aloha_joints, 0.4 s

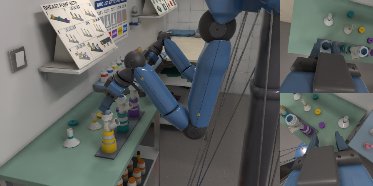R joints 26 6 127 45 -108 -47, 490 -251 1006, 50 50 -71, 71 -71 0, 58. L joints 5 2 142 3 -111 -3, 470 239 1026, 56 0 -83, 0 -100 -1, 38. Torso joints 671. Base. Camera 44 1126 1485, 28 -88 -39, -95 -30 -2
[0.085, 0.041, 2.482, 0.047, -1.929, -0.058, 0.40, 0.457, 0.099, 2.210, 0.777, -1.882, -0.829, 0.61, 0.671, 0.000, 0.000, 0.000]

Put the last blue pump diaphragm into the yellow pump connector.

[0.082, 0.008, 2.463, 0.044, -1.877, -0.059, 0.36, 0.457, 0.099, 2.210, 0.777, -1.882, -0.829, 0.61, 0.671, 0.000, 0.000, 0.000]
